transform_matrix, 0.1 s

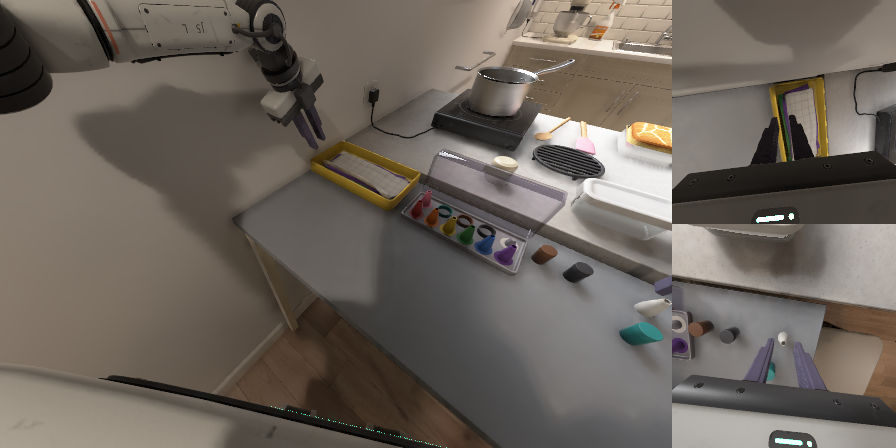R 408 -531 69, 0 0 -100, -51 -86 0, 37. L 678 159 141, 39 -19 -90, 77 -46 43, 20. Base. Head 10 48. Camera 148 14 425, 66 12 -74, 17 -98 0
right matrix: 0.862 -0.506 0.004 0.408 -0.506 -0.862 -0.003 -0.531 0.005 0.000 -1.000 0.069; gripper: 0.037
left matrix: 0.498 0.773 0.392 0.678 0.866 -0.461 -0.191 0.159 0.033 0.435 -0.900 0.141; gripper: 0.020
base: 0.000 0.000 0.000
head: 0.175 0.838

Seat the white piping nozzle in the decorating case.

right matrix: 0.862 -0.506 0.004 0.407 -0.506 -0.862 -0.003 -0.530 0.005 0.000 -1.000 0.066
